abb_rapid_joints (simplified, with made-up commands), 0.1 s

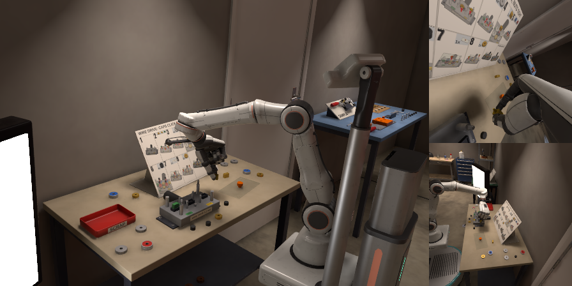R joints -15 14 94 -74 111 49, 539 -8 114, -37 -11 -92, 33 -95 -1, 0, tips 21 51 176, 23 81 178, 9 64 89, -14 61 80, -31 59 72. Torso joints 355. Base. Camera -326 1218 794, 55 -77 -34, -80 -60 6
MoveAbsJ [-15.3,14.5,93.9,-73.6,110.8,48.6], v10, fine, tool0;
g_MoveTo 0.0;
Set_thumb [21.3,51.4,176.2];
Set_index [22.8,80.6,178.4];
Set_middle [9.4,64.3,89.1];
Set_ring [-14.2,60.7,79.6];
Set_little [-31.1,59.2,72.3];
Set_torso [355.3];
Set_base [0.0,0.0,0.0];

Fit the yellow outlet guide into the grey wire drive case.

MoveAbsJ [-17.5,8.4,100.6,-72.1,100.7,46.1], v300, fine, tool0;
Set_thumb [24.3,70.2,170.2];
Set_index [25.6,63.3,172.2];
Set_middle [9.3,63.6,89.2];
Set_ring [-14.6,60.4,79.7];
Set_little [-30.2,58.5,72.5];
